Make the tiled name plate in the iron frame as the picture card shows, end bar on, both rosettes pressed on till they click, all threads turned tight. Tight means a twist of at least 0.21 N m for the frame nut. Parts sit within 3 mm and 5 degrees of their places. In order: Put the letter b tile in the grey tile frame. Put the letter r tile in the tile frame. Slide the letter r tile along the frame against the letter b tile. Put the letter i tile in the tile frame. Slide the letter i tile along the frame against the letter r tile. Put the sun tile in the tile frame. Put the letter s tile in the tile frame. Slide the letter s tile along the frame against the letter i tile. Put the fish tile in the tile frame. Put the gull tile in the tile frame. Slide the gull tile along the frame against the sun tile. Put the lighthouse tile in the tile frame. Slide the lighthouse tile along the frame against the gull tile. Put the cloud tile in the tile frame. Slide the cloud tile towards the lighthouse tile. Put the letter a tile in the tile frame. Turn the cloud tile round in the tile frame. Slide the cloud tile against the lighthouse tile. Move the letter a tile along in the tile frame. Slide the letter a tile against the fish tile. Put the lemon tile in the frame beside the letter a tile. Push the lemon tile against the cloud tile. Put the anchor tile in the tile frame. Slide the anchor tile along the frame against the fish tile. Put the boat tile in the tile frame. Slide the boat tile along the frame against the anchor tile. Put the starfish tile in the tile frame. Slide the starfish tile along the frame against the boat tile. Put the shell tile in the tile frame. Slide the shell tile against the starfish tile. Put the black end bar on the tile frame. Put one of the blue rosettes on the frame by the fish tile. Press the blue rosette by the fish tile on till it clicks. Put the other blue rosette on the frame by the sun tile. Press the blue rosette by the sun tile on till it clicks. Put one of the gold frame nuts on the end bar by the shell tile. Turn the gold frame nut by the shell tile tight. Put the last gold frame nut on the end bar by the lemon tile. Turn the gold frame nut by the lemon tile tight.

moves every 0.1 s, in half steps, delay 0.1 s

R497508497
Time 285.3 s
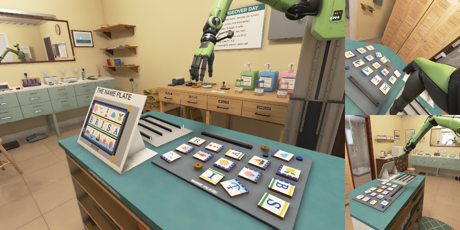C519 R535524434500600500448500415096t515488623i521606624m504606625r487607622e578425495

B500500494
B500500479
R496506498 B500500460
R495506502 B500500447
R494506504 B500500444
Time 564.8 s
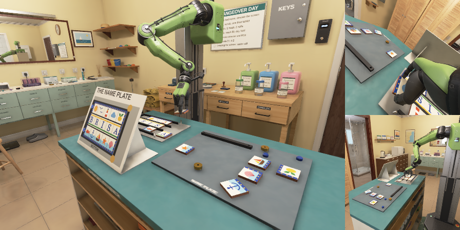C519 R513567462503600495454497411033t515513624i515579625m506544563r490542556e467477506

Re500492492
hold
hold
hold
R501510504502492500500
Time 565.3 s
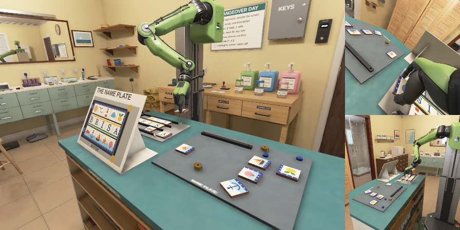C519 R513567461503600495454497411033t515513624i515579625m506544563r490542556e467476507

R502516502506484501500
R502526498510468502500
R501532494511454505500
R501532494513446505500
R501530496514442503500
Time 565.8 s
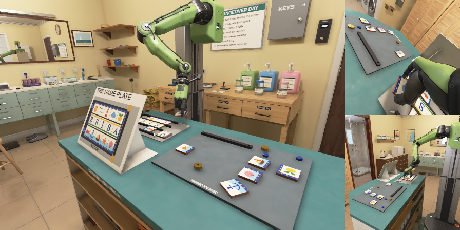C519 R513571461501600503478503402033t515513624i515579625m506544563r490542556e467474506

R498528498514438503500
R497526497512438503500
R496522499510438502500
R496520501508438500500
R494516501508438500500
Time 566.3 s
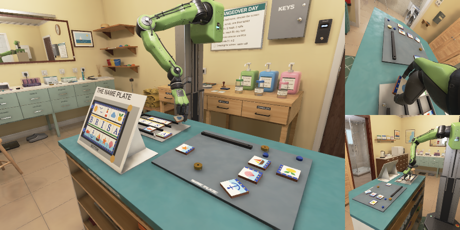C519 R511576461494599512532513406033t515513624i515579625m506544563r490542556e468468501

R491512502506440499500
R489510504505442497500
R491508504503446495500
R493506505503460497500
R496506501502474498500
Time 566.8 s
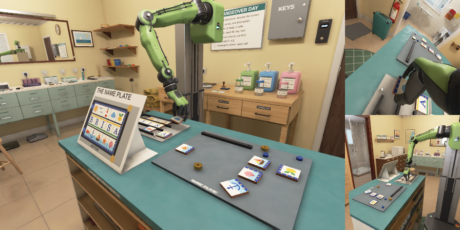C519 R508577463490599511574515435033t515513624i515579625m506544563r490542556e469463496

hold
R502508498500496500500
hold
hold
hold
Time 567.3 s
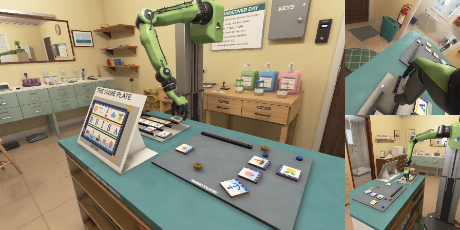C519 R507576463489599511580515441033t515513624i515579625m506544563r490542556e470462495

R503510497
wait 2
R503518497497504495500
R502526498492508488500
R507538506488510483500
R513546513486512482500
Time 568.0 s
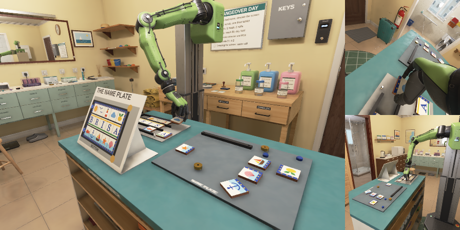C519 R507579463495600508578509438033t515513624i515579625m506544563r490542556e468465499

R514546511485508493500
R513538505487504503500
R509532498488500509500
R507532497490500510500
R504526499492500506500
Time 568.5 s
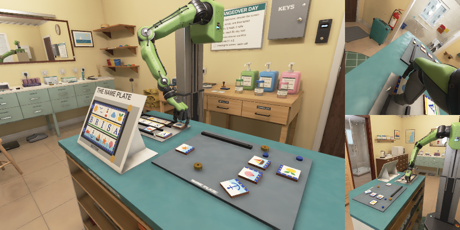C519 R510587465497600496575500434033t515513624i515579625m506544563r490542556e466479513

R502518498
R503512497498500502500
R503510497500500502500
hold
hold
